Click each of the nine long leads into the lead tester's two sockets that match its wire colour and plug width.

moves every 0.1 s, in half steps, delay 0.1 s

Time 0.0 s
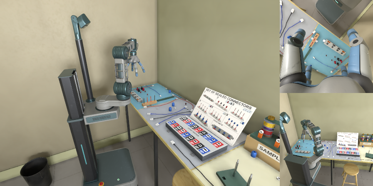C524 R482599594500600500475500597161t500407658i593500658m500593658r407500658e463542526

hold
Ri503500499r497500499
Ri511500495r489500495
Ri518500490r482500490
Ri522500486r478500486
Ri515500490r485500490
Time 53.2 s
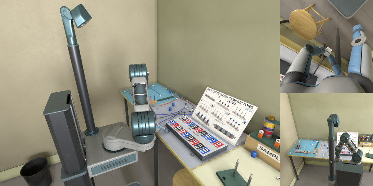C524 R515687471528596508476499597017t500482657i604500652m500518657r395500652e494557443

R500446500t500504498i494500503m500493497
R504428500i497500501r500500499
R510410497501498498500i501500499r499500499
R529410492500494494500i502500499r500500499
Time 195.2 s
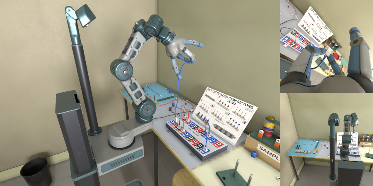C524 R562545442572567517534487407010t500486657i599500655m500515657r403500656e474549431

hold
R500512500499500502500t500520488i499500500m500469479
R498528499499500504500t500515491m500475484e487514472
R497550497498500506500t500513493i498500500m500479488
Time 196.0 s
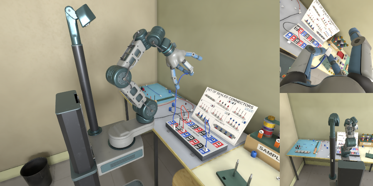C524 R560566442563576515536488407012t500485657i597500656m500516658r403500656e472554417

R497614497492500531500m500488494
R498612495492500531500t500507497
R497612497492500533500m500489495
R501608503494500532500
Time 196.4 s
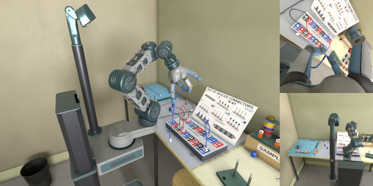C524 R559590441544589509538491408012t500485657i597500656m500516658r403500656e480555402

R505604508495500530500t500506497
R516594530498498527500
R530580561501496526500m500489495
R546566582502498524500
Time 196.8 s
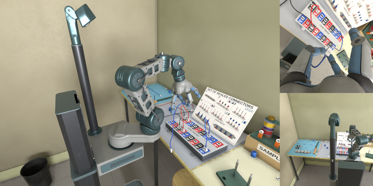C524 R563611447525597506540495408012t500485657i597500656m500516658r403500656e490546400

R558556589500498522500
R562552590500498517500
R563550593499498513500
R567548589498498512500
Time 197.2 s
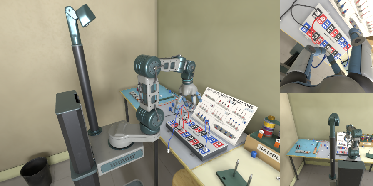C524 R574623465510599504541500409012t500485657i597500656m500516658r403500656e511542421

R572548587495500513500
R577550585494500517500
R576556580492500521500
R564574563493500519500
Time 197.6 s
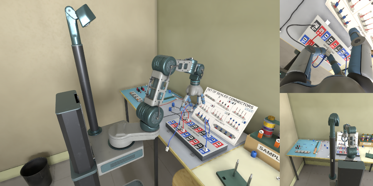C524 R588634482496600498541500409012t500485657i597500656m500516658r403500656e534551443

R546594541492500514500
R523604519492498514500
R504602506493498519500
R489582496489500528500
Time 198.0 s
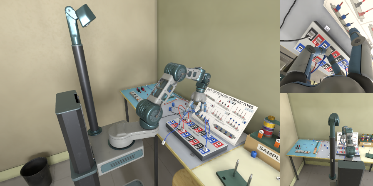C524 R593654488483598492541500409012t500485657i597500656m500516658r403500656e549565455

R478554490485500535500
R478532490486500531500
R486518492490500520500
R493508495496500509500
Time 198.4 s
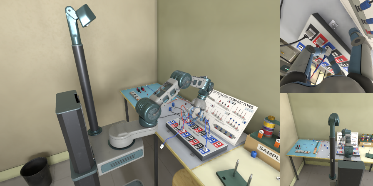C524 R589663486463591483541500409012t500485657i597500656m500516658r403500656e557577461

hold
hold
hold
hold
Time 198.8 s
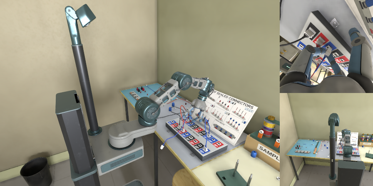C524 R588663485461591483541500409012t500485657i597500656m500516658r403500656e557578461

hold
hold
hold
hold
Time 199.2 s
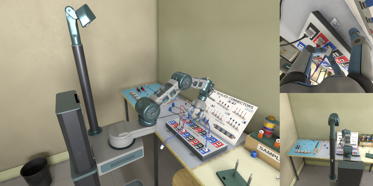C524 R588663485461591483541500409012t500485657i597500656m500516658r403500656e557578461

R493502495497500501500
R488506493496500500500
R486508492496500500500
R488508493
